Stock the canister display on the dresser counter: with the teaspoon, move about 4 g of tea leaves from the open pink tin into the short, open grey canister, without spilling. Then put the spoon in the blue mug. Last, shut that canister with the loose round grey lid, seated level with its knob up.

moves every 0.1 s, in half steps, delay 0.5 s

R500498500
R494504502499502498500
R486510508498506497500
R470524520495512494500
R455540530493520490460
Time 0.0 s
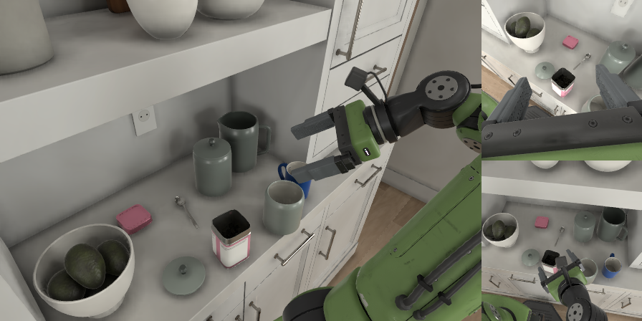C537 R523584361419555517508482598094e565529298

R443552538492526486460
R439560542489528483460
R437564543488530484468
R439566542488530484500
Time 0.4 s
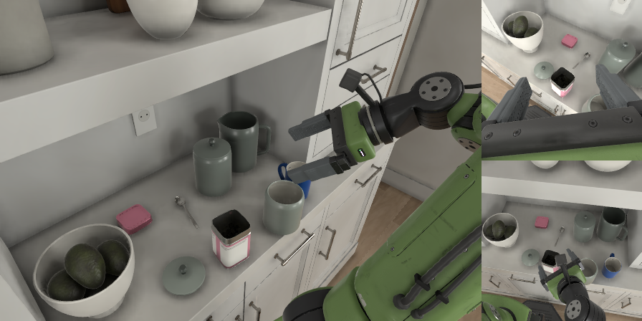C537 R521586362420557519511483598094e563528298

R440566540489530486500
R439568542489530486500
R439570539488532487500
R441570538488530487500
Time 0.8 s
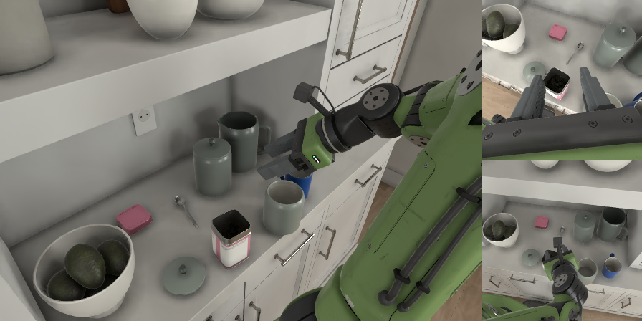C537 R508599371431567529529489595037e552524304

R442572536486530488500
R443572538487530490500
R444574535487528490500e455546592
R445574534487528490500e447552588
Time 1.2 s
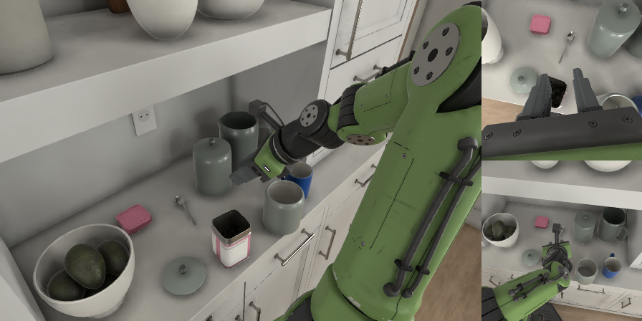C537 R497612379443575535544492589034e548525311

R447574533487528490500
R447574530487528492500
R449572529487526492500
R454568525490524493500
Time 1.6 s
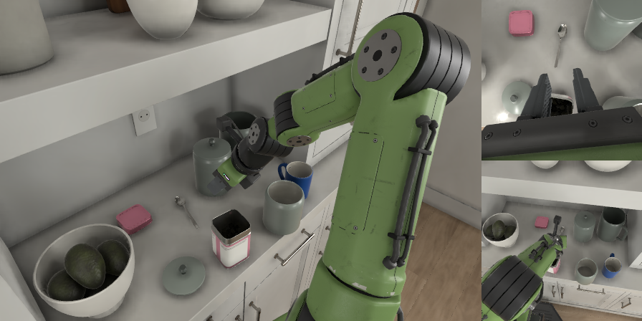C537 R485627386457582537561496579034e542531328

R465554519491520494500
R475536514493514498500
R488518507496508498500
R497506502
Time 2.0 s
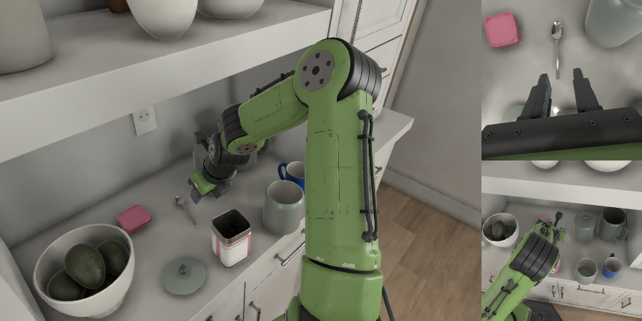C537 R472644394471589535576500565034e527546349

hold
hold
R502498499
hold
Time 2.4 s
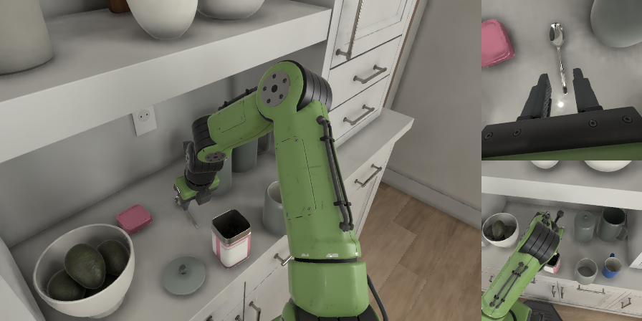C537 R466653397477591533582500557034e518554354

hold
R503496498
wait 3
R499506498
R497518500
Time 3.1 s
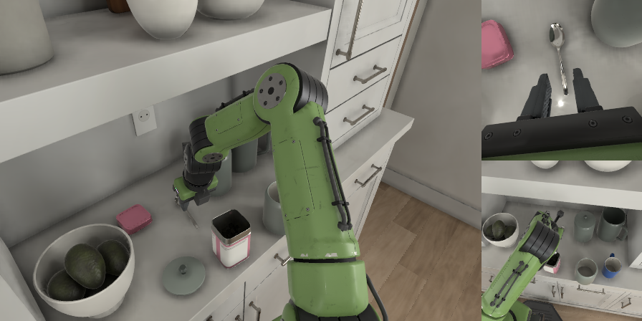C537 R466653397477592533582500557034e518554354

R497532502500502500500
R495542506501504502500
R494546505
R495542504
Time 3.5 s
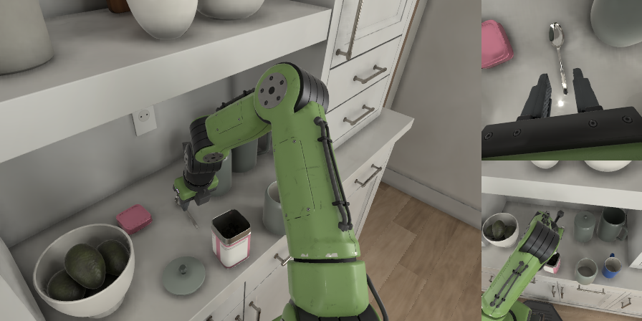C537 R466654397477592533582500557034e517554354

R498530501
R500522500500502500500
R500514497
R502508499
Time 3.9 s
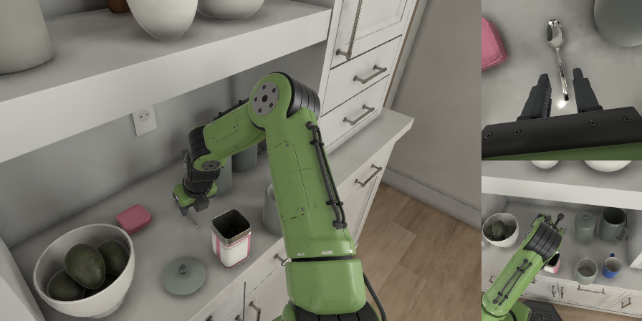C537 R465662398477591534583500555034e515561358

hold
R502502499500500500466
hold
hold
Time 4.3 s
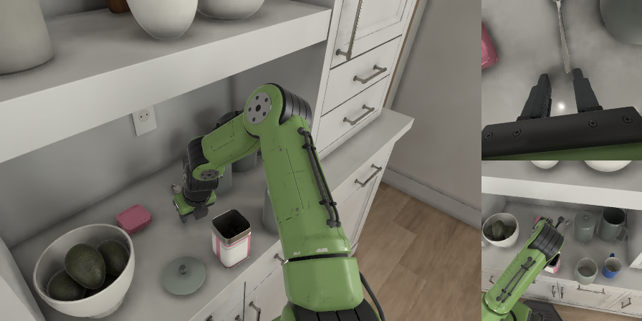C537 R465668399478591534584500554034e514565360

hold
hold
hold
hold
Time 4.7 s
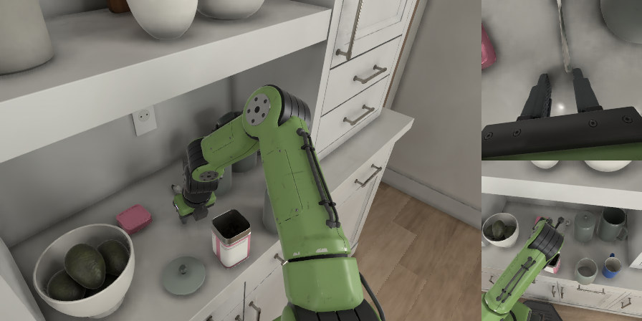C537 R465668399478591534584500554032e514565360

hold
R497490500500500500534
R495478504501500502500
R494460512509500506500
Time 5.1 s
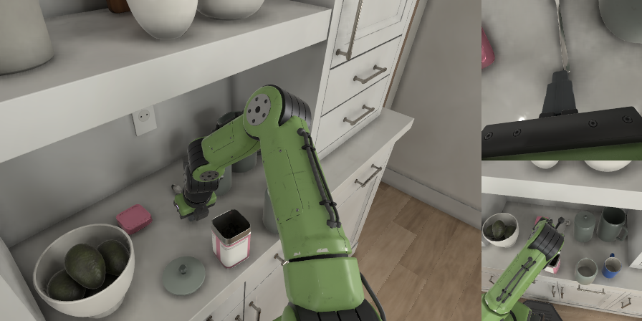C537 R465668399478591534584500554000e514565360

R493448520520502513500
R490444533534504522500
R489446541543504527500
R491456537539504525500
R492468529530504520500e517512509
R495482514518502511500
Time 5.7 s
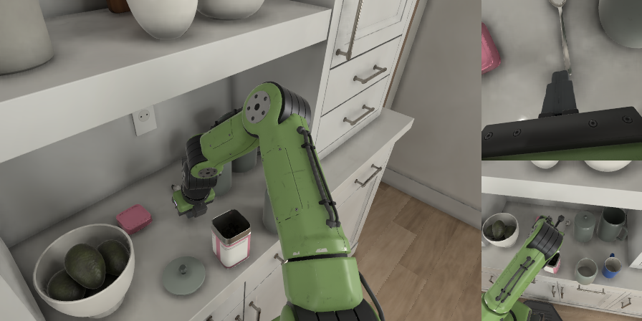C537 R464663401476589538584500554013e515561358

hold
hold
R502498499
R502498499500500500466
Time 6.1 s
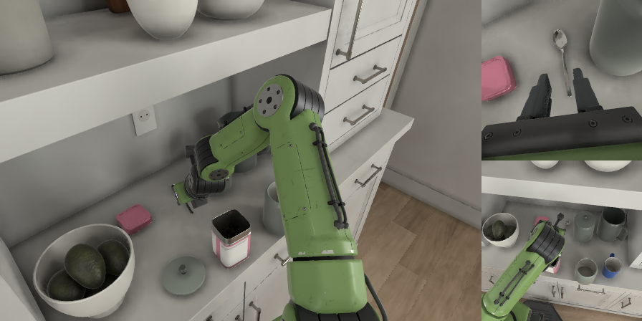C537 R461653408464571560586500552034e519561359

R503504498497500500500
R504512495495498496500
R505520494492498496500
R507524492491498494500
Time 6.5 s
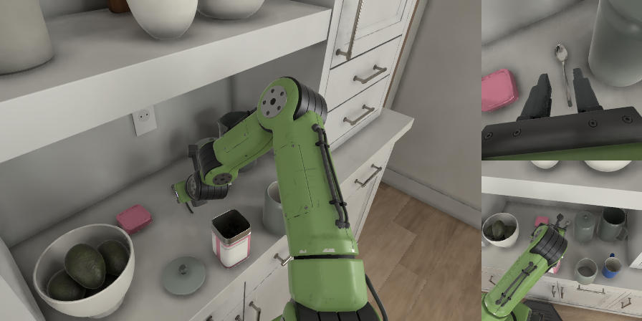C537 R461652410462567564586500551034e519561359

R508528491490498493500
R507528490490496493500
R507528490488496494500
R508526491488498494500
R506524495492498496500
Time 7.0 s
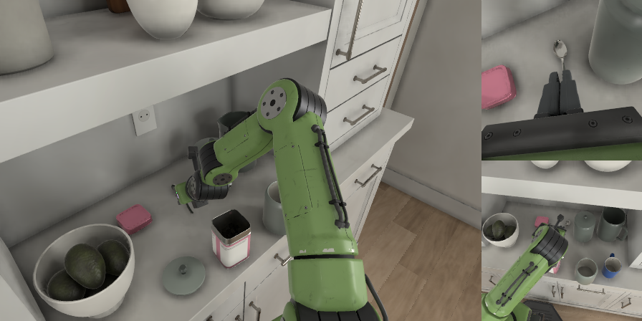C537 R461655409462569561585500552000e519562360

R504522495496498498500
R502518496499500498500
R502514499
R502510499
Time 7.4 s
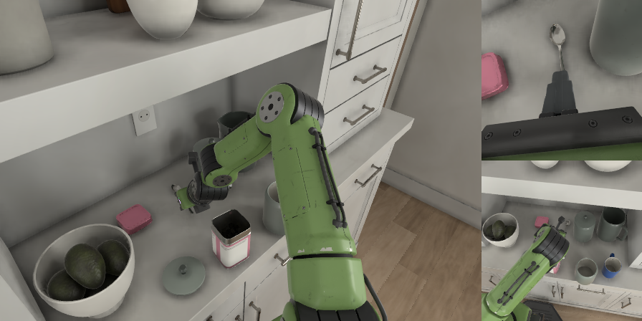C537 R463662407465576554584500554000e519566361

hold
R502502499
R502494499500500500534
R500480500503500500500
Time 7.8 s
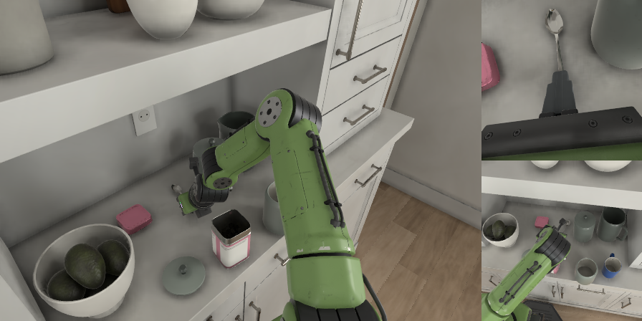C537 R463666407466579552584500555000e519568362

R498462504508500504500
R494446509514500509500
R494440512517500512500
R494446512516500511500
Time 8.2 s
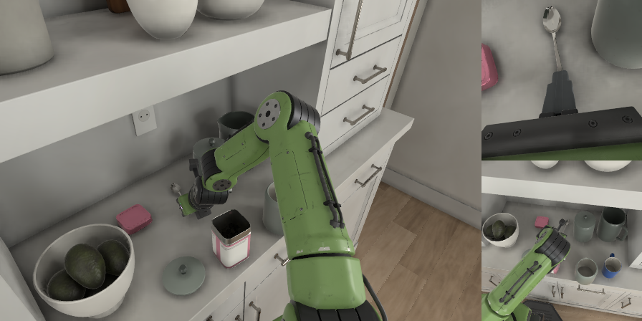C537 R463667407466578552584500554000e518568362

R493458508512500509500
R495476504506500505500
R500488500504500502500
hold
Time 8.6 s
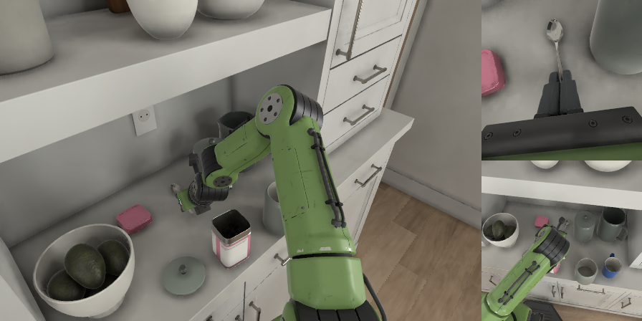C537 R462659408463573557584500554020e520563360

hold
R501508502
R500518503
R496534505
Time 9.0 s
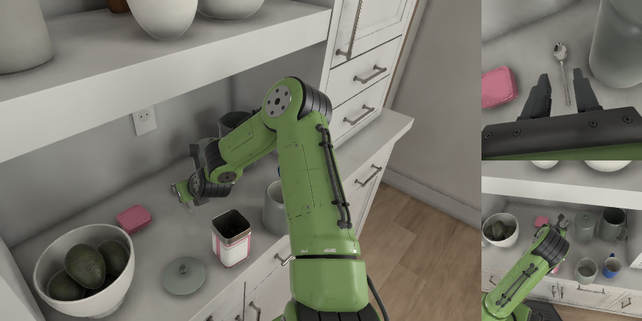C537 R461652410459567562584500554034e521561359

R494544505500498500500
R494546505
R497542502
R498530501
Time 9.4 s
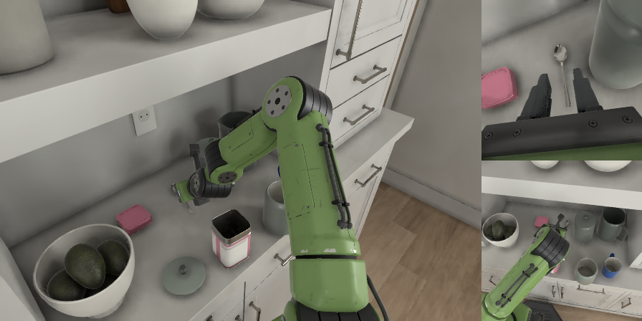C537 R461653410460567563584500554034e521563360

R500522500
R502514499
R502508499
hold
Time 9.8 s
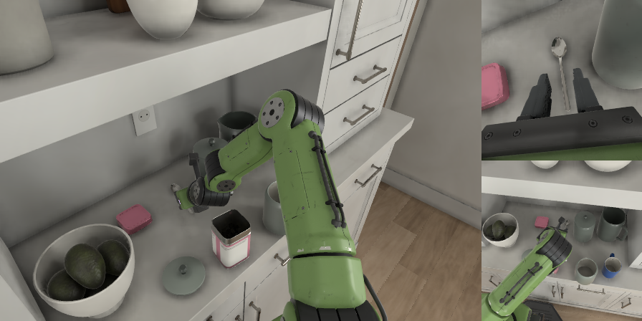C537 R460662412459567562583500555034e520571364

hold
hold
R502502499500500500466
hold
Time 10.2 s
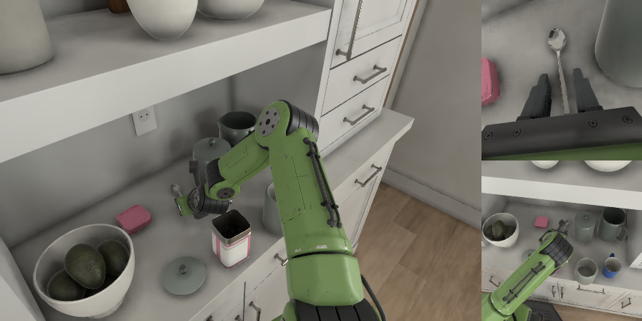C537 R459667412459567562583500555034e519575365

hold
hold
hold
hold
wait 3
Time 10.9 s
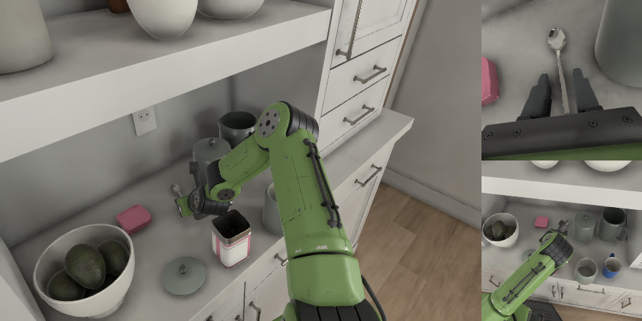C537 R459667412459566563583500555027e519575365

hold
R503492500
R503480500499500498500
R504454499499496498500
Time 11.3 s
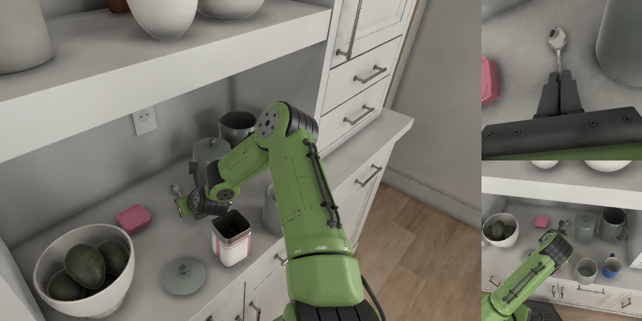C537 R459667412459566562583500555007e519575365

R510430497498492497500e524444479
R519410498495484494500e537428469
R526402498492478489500e543420460
R536398491490470487500
R545402480489466483500
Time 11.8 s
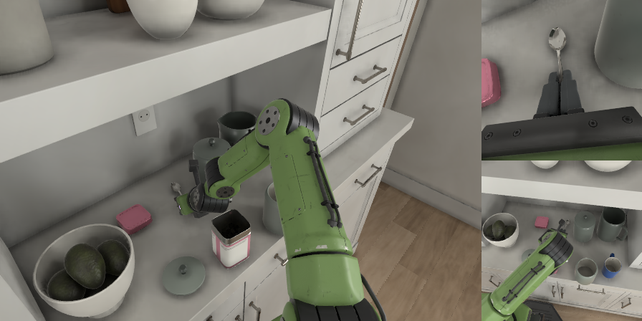C537 R459663412459567562583500556007e520571363

R559410468488462481500
R565418460488460481500
R571436451487460482500
R573452444488462484500
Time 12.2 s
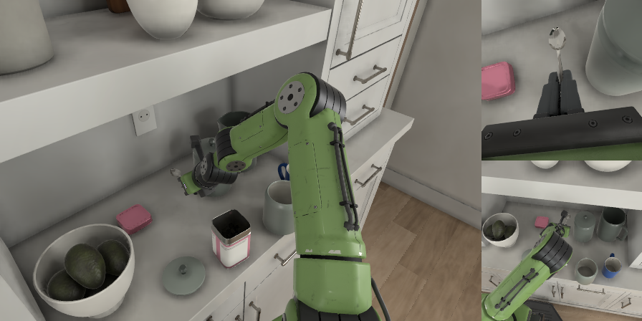C537 R464644411455573552574497567007e529555356

R574468439489466486500
R575480433491468484500
R573490427490472487500
R571494425492476489500
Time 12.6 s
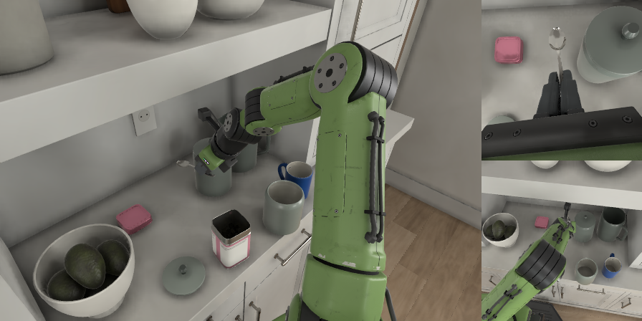C537 R476629405454581536556495583007e536544346

R572500423493480490500
R569504419494482492500
R565506420495486494500
R560506427495488494500
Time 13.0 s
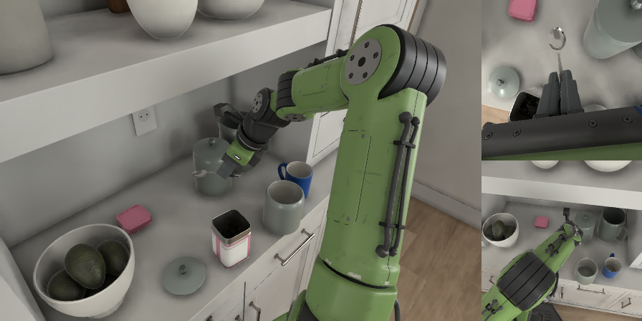C537 R492624391457589518532496595007e543534333

R546506445496490495500
R531504464e510494480
R515502483499498498500
hold
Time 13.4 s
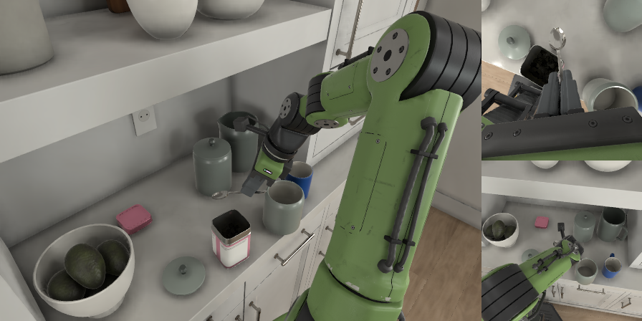C537 R505624377461591510521499598007e545530325

R502498499
hold
hold
R500506500499498496500
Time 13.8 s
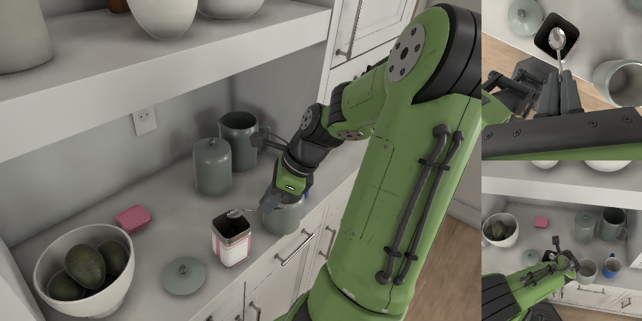C537 R513625367463593506516500599007e546526317

R500514500499498488500
R497526500499498478500
R496532498498496471500
R493526498496496465500
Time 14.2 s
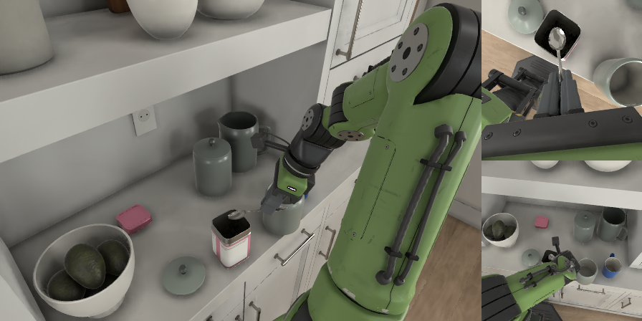C537 R513625367463593506515500599007e546526317

R490514500495498464500
R486506501497500462500
R484504502497500462500
R483506501495500464500
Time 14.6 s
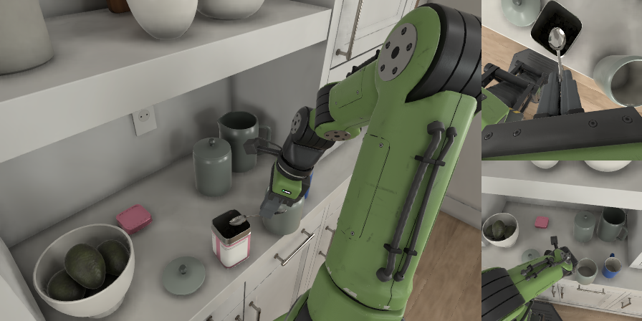C537 R513629367473596504514499599007e544527320

R481510502495500471500
R481514502
R481518502500500500500
R484518502502500509500
